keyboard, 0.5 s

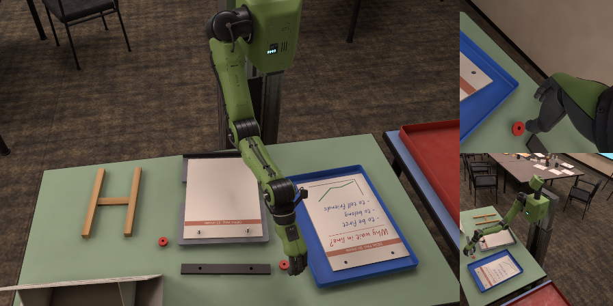R 175 1079 623, -4 100 -2, 36 0 -93, 54, tips 15 13 124, 21 81 126, 4 81 126, -12 82 121. Base. Camera 1170, -1 71 70, 100 1 0

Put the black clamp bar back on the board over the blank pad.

> x1 B 0 0 -12.2
